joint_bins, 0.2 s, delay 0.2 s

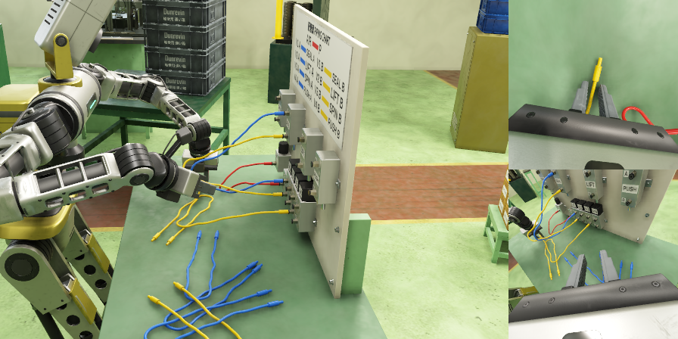R joints 112 107 -103 123 -57 50 -40, 389 -318 282, 59 63 -51, 73 -69 0, 26. L joints 63 56 -87 112 -119 87 141, 385 275 14, 3 20 -98, 99 -13 0, 20. Torso joints 413. Base. Camera 383 -1331 758, 10 91 -39, 99 -9 3

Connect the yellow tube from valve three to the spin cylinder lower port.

128 128 128 128 128 128 128 61 128 128 128 127 128 128 128 0 128 128 128 128
